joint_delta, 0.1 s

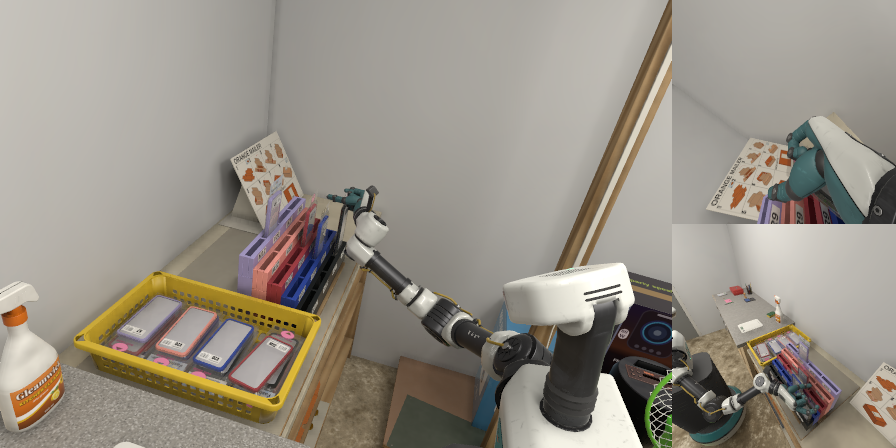R joints 44 55 76 -21 -52 145, 571 -730 1110, 91 -40 -3, -40 -91 5, 47, tips 9 5 125, 21 42 63, 3 90 126, -10 38 59, -21 38 54. Torso joints 197. Base. Camera 330 539 1650, 16 -88 -45, -96 -25 13

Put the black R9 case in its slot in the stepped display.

R486500503482506521485t500503500i500501500m501493500r500500500l501500500 B500500500
